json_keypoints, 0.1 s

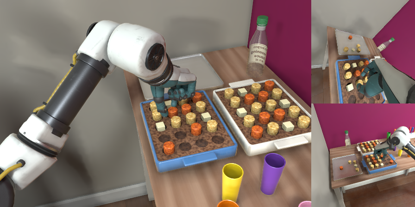R 546 -359 80, 0 0 -100, 97 25 0, 13, tips 15 27 124, 15 67 125, 6 43 72, -10 41 64, -22 39 59. Base. Camera 201 -731 487, 50 61 -61, 73 -68 -8
{"arm": {"points": [545.9, -359.4, 199.8, 529.6, -363.5, 79.8, 561.8, -355.3, 79.7], "thumb": [15.3, 26.9, 124.1], "index": [15.3, 66.9, 125.3], "middle": [6.3, 43.4, 72.4], "ring": [-10.0, 40.6, 64.1], "little": [-21.7, 39.5, 58.5]}, "base": [0.0, 0.0, 0.000]}

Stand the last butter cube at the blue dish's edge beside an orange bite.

{"arm": {"points": [582.5, -323.7, 198.8, 566.1, -328.1, 78.8, 598.5, -319.8, 78.8], "thumb": [15.5, 27.5, 124.1], "index": [15.2, 66.5, 125.2], "middle": [5.7, 43.5, 73.7], "ring": [-10.0, 40.7, 65.4], "little": [-21.4, 39.5, 59.6]}}
